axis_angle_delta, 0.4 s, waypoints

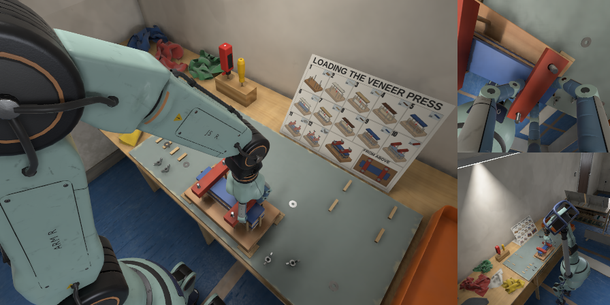R 320 -82 127, 0 0 -100, -5 -100 0, 50, tips 0 -25 148, 31 19 146, -31 20 147. Base. Camera 91 -270 741, 43 43 -79, 64 -76 -7

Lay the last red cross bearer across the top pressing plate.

position: 0.0 0.0 0.2; gripper: 5.5; thumb: 0.0 -0.3 0.0; index: 0.3 0.2 0.0; middle: -0.3 0.2 0.0
base: 0.0 0.0 0.0
